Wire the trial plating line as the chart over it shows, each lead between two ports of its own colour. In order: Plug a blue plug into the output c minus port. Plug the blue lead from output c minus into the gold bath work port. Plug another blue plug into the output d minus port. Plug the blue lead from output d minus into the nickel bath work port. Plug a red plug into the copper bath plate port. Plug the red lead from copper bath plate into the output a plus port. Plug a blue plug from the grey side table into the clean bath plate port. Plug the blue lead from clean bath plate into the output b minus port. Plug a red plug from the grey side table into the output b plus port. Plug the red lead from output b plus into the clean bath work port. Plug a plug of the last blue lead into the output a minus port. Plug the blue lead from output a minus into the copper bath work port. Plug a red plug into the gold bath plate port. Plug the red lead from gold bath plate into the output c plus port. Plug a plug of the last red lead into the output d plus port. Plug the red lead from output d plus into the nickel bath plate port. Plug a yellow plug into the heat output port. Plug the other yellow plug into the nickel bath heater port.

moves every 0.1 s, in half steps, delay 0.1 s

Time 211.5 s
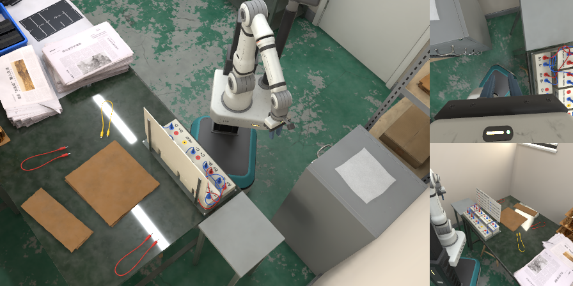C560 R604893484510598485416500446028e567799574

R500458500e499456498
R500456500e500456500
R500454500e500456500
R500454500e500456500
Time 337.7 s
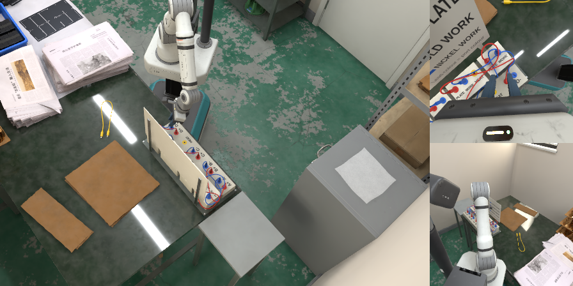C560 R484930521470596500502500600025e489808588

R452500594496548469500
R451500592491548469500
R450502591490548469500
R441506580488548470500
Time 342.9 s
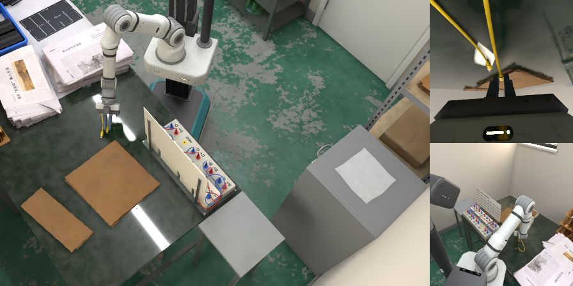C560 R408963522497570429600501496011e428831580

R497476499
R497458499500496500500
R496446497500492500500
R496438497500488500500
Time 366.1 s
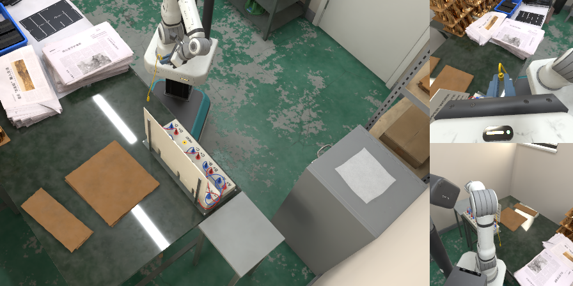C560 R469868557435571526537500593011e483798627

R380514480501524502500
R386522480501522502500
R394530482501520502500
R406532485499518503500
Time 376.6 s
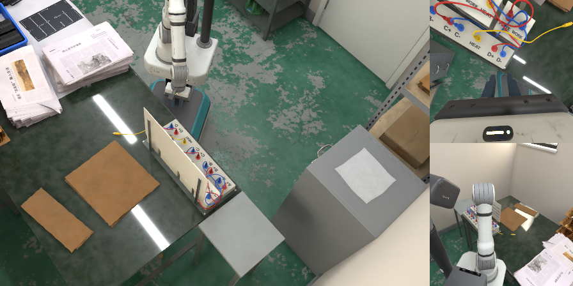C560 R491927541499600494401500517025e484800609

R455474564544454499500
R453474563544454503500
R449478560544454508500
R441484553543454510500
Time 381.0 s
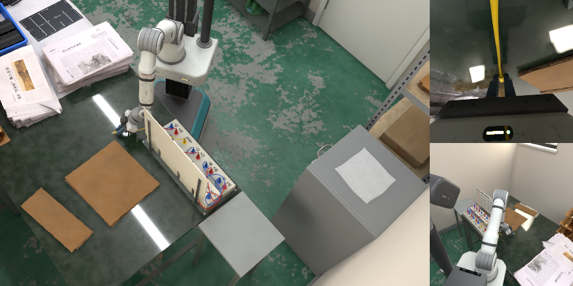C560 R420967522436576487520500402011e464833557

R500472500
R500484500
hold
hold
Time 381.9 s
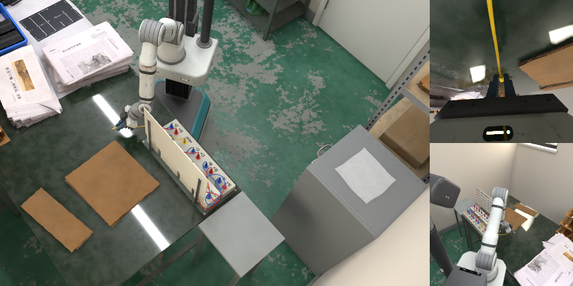C560 R421959526438578489518500402011e466823566

R535434559502538463500
R541438553500544462500
R553444541498546463500
R560446533495548462500
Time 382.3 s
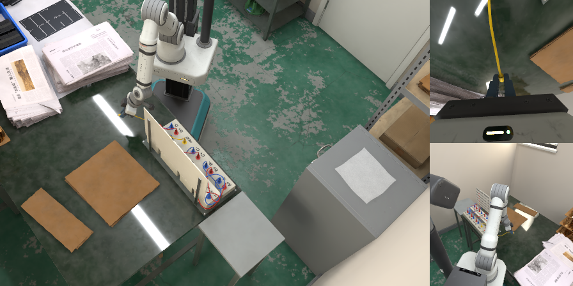C560 R429946537458591503491499400011e467811584

R571450523493548461500
R576456514489548463500
R579462508485548465500
R584464504484550468500
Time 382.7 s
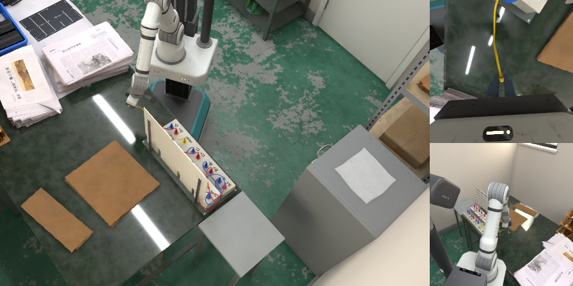C560 R443936542484598507459499409011e471805596

R591462500486554476500
R597460498491556486500
R600460485495558494500
R598462473498560496500
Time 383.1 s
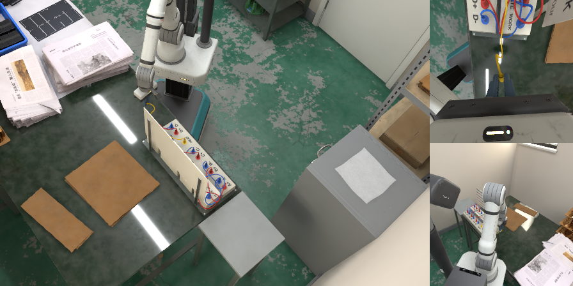C560 R461928542499600501428499431011e477801605

R593466453499562498500
R586472439499560498500
R572480428491558495500
R560484422481554493500
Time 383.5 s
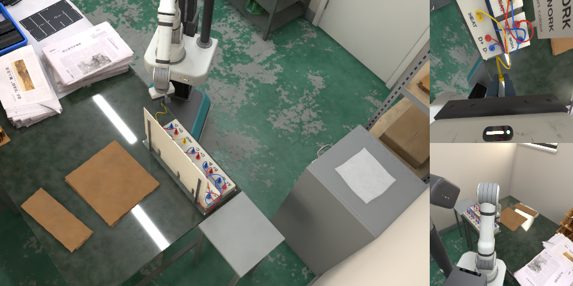C560 R480922532499600500406499466011e482802603

R549488423470550492500
R540492423462546496500
R527498423458544500500
R516502423460542504500
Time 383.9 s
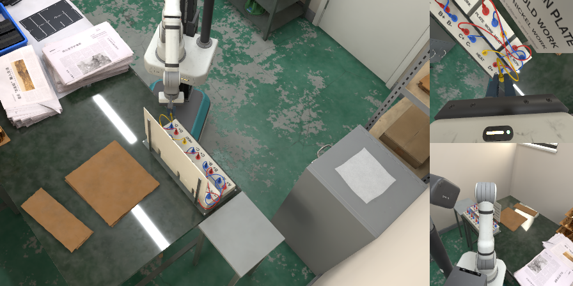C560 R489920517499598479400499501011e485802601

R507506432464538504500
R498510441469532504500
R492512451474528506500
R485512456477526507500
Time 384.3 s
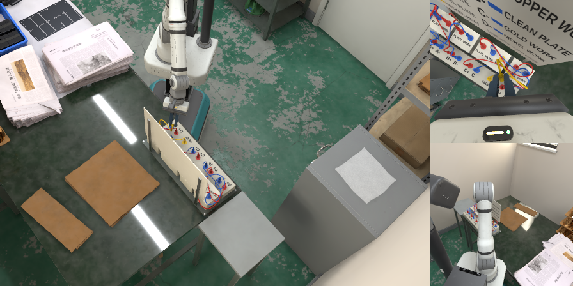C560 R490921504488590458403500526011e488805595

R484514459478524509500
R481518460478524509500
R480526459475528512500
R480536459472530516500
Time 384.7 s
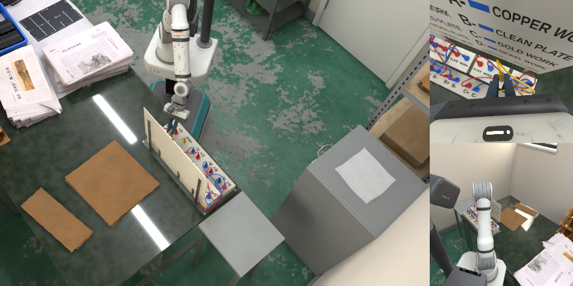C560 R486925496475582448410499543011e491809587

R488556470468526517500
R497570484468520517500
R506566499479510512500
R512552507489504505500
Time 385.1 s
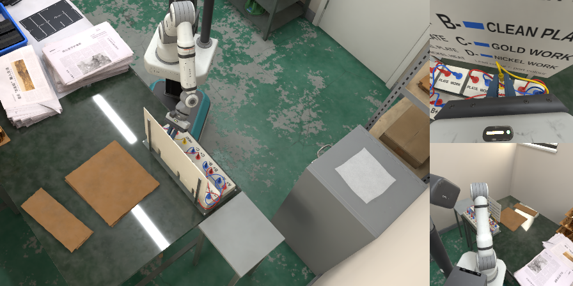C560 R484937491457566439418500557011e498819572

R508528507
R502512504500500500500
hold
hold
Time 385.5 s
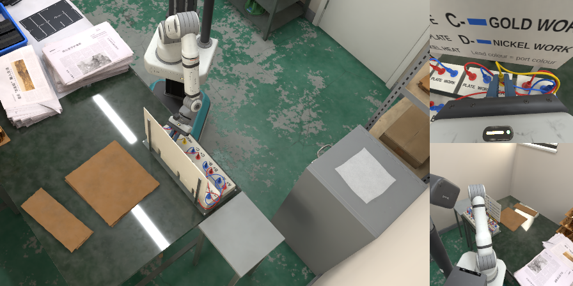C560 R486942492456564437418500558011e500821570

hold
R500480500
R500460500
R498446501
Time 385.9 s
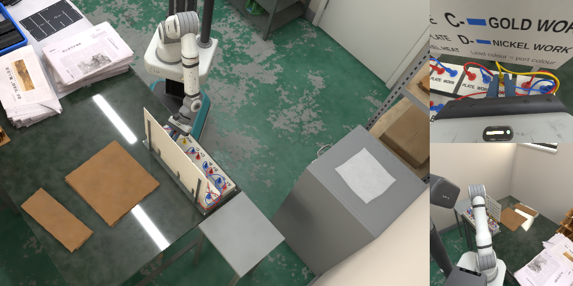C560 R486940491456564438418500558011e499819572

R495450498
R483472488
R474500479
R481532483
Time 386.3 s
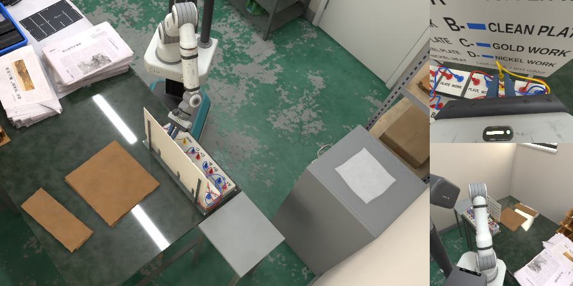C560 R484932490456565438418500558011e496816575

R492548493
R500548500
R501538502
R503526501
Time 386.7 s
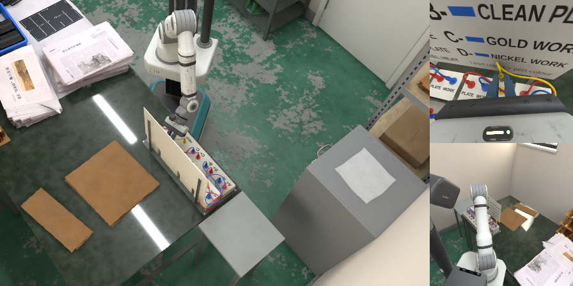C560 R482941489456565438418500558011e497821569

R506516504
R508508507
R509502509
R511500508
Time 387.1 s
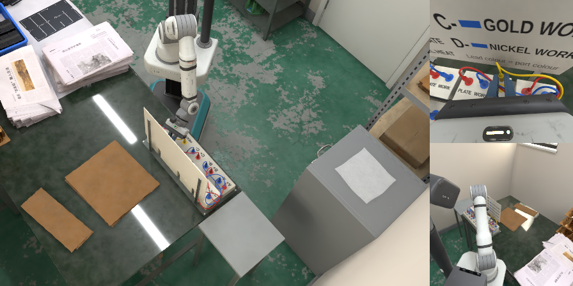C560 R483944489456565438418500558011e499823567

R511500508
R511500510
R511498510
hold
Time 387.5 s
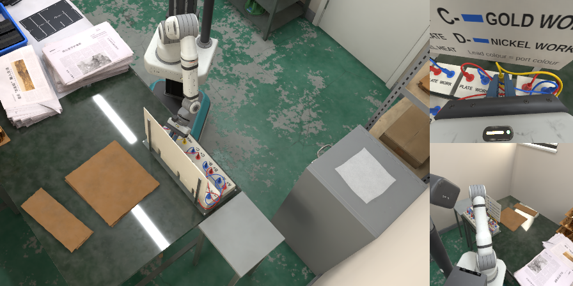C560 R485944491456565438418500558011e500822568

hold
hold
R500502500
R500504500
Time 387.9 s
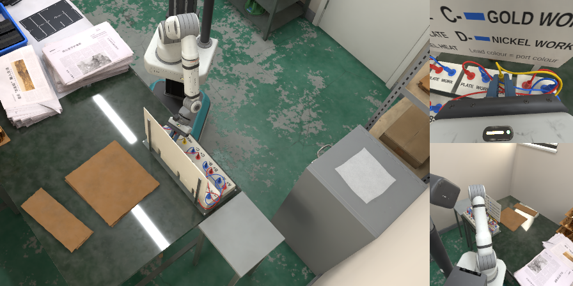C560 R486944492456565438418500558011e500822568

R500508500
R500508500
R500510500
R500510500
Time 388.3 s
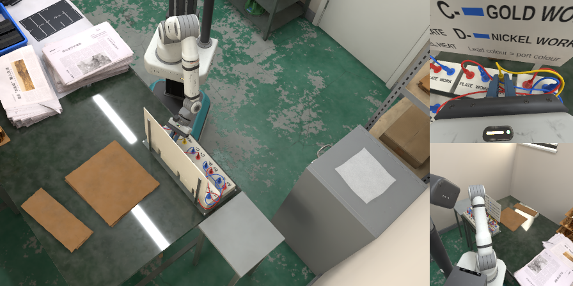C560 R486946492456564438418500558011e501823567

R500512500
R500512500
R500512500
R500514500
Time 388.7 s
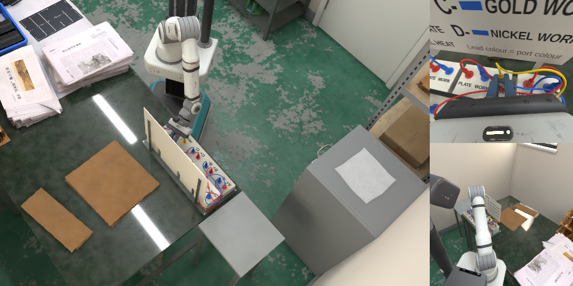C560 R486947492456564437418500558011e501825566

R500518500
R500522500
R500522500
hold
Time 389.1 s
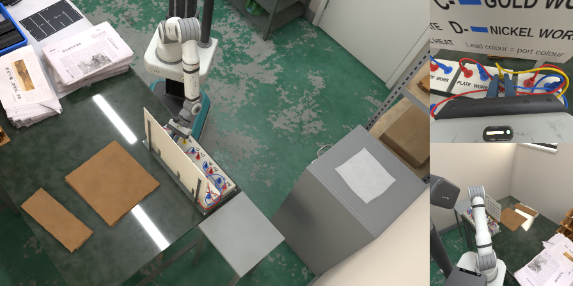C560 R486948492455563437418500558011e502826565

R501508502
R501504502
R501502502
R501500502
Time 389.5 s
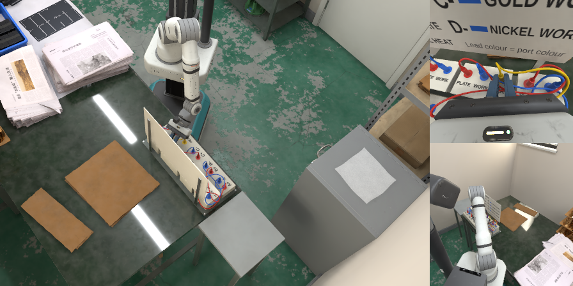C560 R486948492456564437418500558011e501826565

R501498502
hold
hold
R500500500500500500514
R501496502
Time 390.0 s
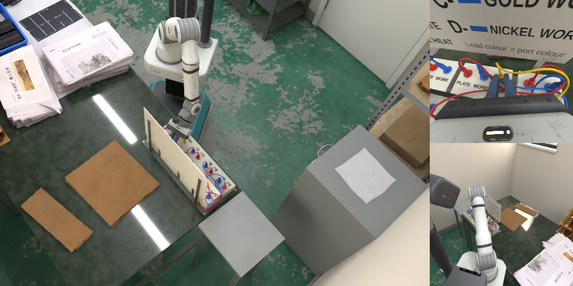C560 R486948491456564438418500558011e501825565

R506480508
R513458518
R527426529500502500500
R541408538500504500500
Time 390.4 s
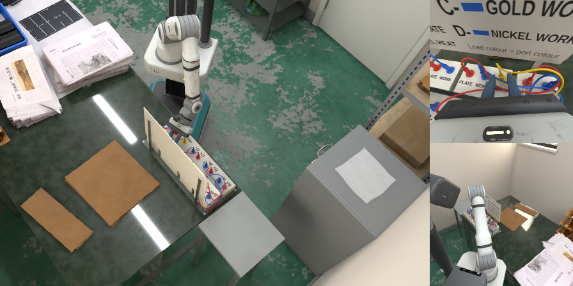C560 R487943494456564438418500558025e501819572

R571416537500506500500
R598436533502510499500
R618456528510512493500
R623464529519512484500
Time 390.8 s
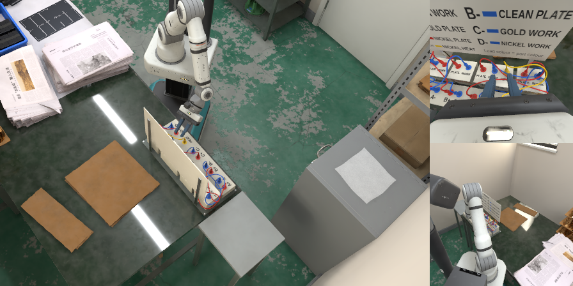C560 R503927501453565440422500562025e507812586

R623468529524510480500
R617472526524508480500
R595480518519506484500
R566486513513504489500
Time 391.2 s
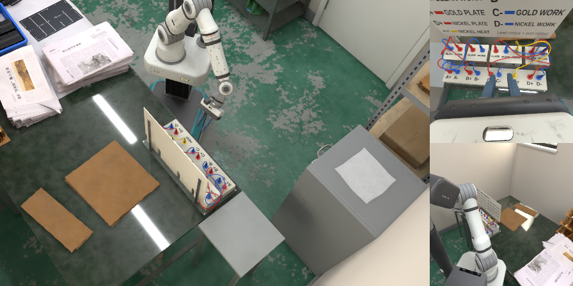C560 R527921507459579454426500567025e512811591

R534492506
hold
hold
hold
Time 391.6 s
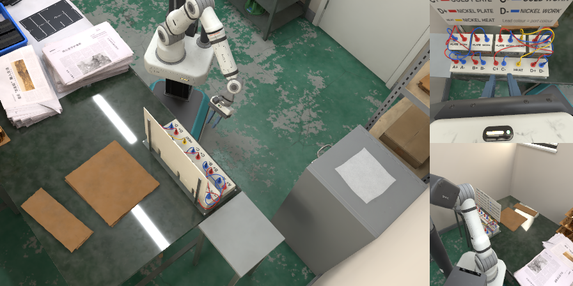C560 R533919508461582458427500568025e513812591

hold
hold
hold
hold
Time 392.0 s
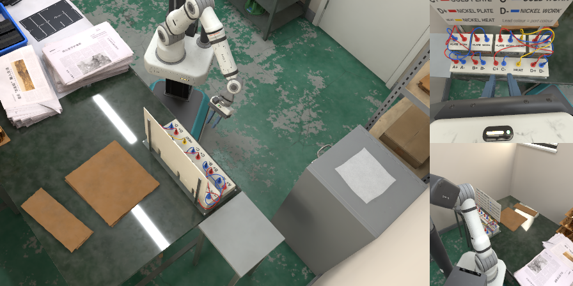C560 R533919508461582458427500568025e513812591

hold
hold
hold
hold
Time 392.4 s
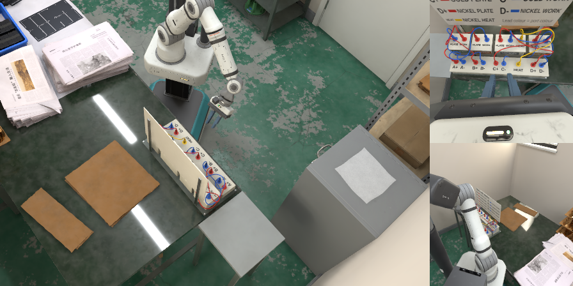C560 R533919508461582458427500568025e513812591

done
